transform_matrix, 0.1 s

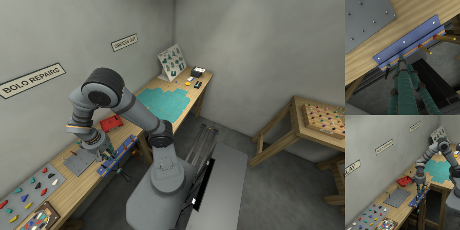R 418 48 936, -1 -2 -100, 18 -98 2, 28. Base. Camera -21 102 1598, 33 -57 -75, -86 -50 0
matrix: 0.984 0.179 -0.007 0.418 0.179 -0.984 -0.017 0.048 -0.010 0.015 -1.000 0.936; gripper: 0.028
base: 0.000 0.000 0.000

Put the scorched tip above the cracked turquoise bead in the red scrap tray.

matrix: 0.984 0.179 -0.001 0.418 0.179 -0.984 -0.007 0.048 -0.002 0.007 -1.000 0.915
